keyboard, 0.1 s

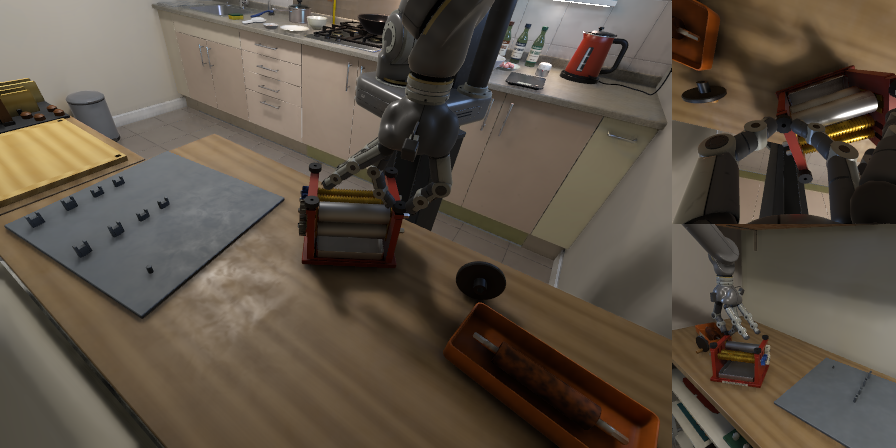R 136 319 450, 0 100 0, -92 1 38, 17, tips 0 -21 174, 30 126 155, 0 19 178, -30 124 158. Base. Camera 480, 4 65 76, 100 -7 0

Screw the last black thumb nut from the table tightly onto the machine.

> z3 thumb 0 -1 0 middle 0 1 0
